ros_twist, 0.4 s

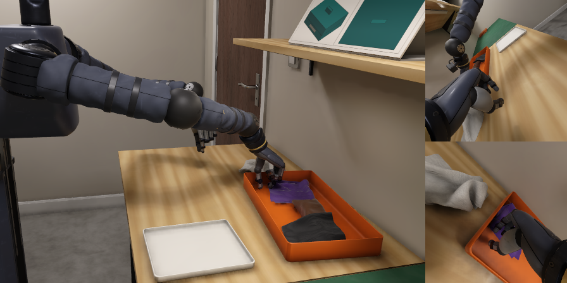R 686 -23 22, -10 -2 -99, 99 13 -11, 10, tips 15 29 124, 15 64 125, 7 43 74, -10 40 66, -22 39 60. L 509 151 95, 3 -21 -98, -12 97 -21, 10, tips 15 -29 125, 15 -65 125, 7 -44 74, -10 -40 66, -21 -39 60. Base. Camera 264 -1173 520, 20 94 -28, 98 -20 2

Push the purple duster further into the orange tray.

right_twist: {linear: {x: 0.000, y: 0.001, z: 0.023}, angular: {x: 0.00, y: 0.00, z: 0.00}}
right_gripper: {position: 0.010}
right_thumb: {thumb_x: 0.000, thumb_y: 0.000, thumb_z: 0.000}
right_index: {index_x: 0.000, index_y: 0.000, index_z: 0.000}
right_middle: {middle_x: 0.000, middle_y: 0.000, middle_z: 0.000}
right_ring: {ring_x: 0.000, ring_y: 0.000, ring_z: 0.000}
right_little: {little_x: 0.000, little_y: 0.000, little_z: 0.000}
left_twist: {linear: {x: 0.000, y: 0.000, z: 0.000}, angular: {x: 0.00, y: 0.00, z: 0.00}}
left_gripper: {position: 0.010}
left_thumb: {thumb_x: 0.000, thumb_y: 0.000, thumb_z: 0.000}
left_index: {index_x: 0.000, index_y: 0.000, index_z: 0.000}
left_middle: {middle_x: 0.000, middle_y: 0.000, middle_z: 0.000}
left_ring: {ring_x: 0.000, ring_y: 0.000, ring_z: 0.000}
left_little: {little_x: 0.000, little_y: 0.000, little_z: 0.000}
cmd_vel: {linear: {x: 0.000, y: 0.000}, angular: {z: 0.000}}
